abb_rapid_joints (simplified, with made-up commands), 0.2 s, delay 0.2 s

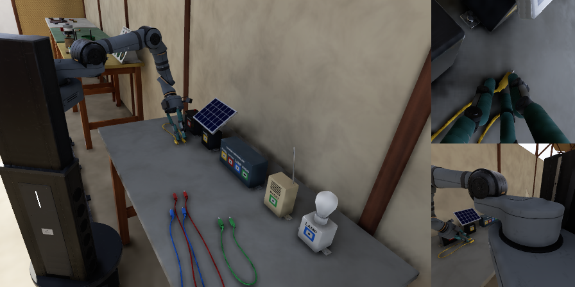R joints 62 -24 74 91 -74 54 -124, 278 -485 22, -52 -39 -76, -61 -45 65, 24. Torso joints 860. Base. Camera -973 -715 690, 87 4 -48, 9 -99 7
MoveAbsJ [61.6,-23.8,74.3,91.0,-74.4,54.3,-123.8], v10, fine, tool0;
g_MoveTo 24.4;
Set_torso [860.4];
Set_base [0.0,0.0,0.0];

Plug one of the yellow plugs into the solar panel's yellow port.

MoveAbsJ [62.4,-24.8,74.9,92.0,-76.4,53.1,-121.9], v20, fine, tool0;
g_MoveTo 0.5;
